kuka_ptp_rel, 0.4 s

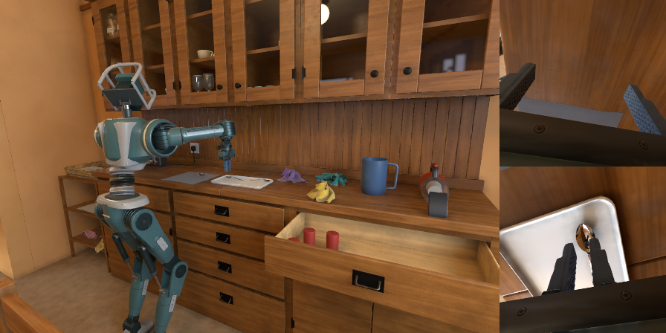R joints 97 39 -106 85 -83 78 -46, 528 -215 247, 0 1 -100, 100 0 0, 18. L joints 92 65 -88 110 92 -92 -43, 426 299 304, 1 -1 -100, 100 4 1, 110. Torso joints 439. Base. Camera -770 -1289 599, 80 56 -20, 57 -82 -3

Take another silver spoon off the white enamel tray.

R: PTP_REL {A1 -1.02, A2 3.19, A3 -0.32, A4 -1.43, A5 -0.53, A6 -0.64, A7 -4.13}
